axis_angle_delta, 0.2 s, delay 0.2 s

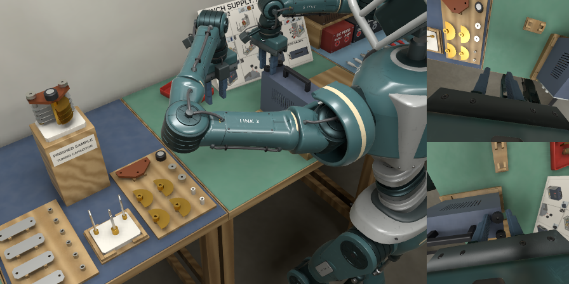R 488 24 191, 1 -1 -100, 100 8 1, 35. L 373 298 271, 0 0 -100, 0 -100 0, 34. Base. Camera -459 839 1001, 63 -40 -67, -57 -82 -4

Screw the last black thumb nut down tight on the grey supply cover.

right position: 0.0 -0.1 3.4; gripper: 4.0
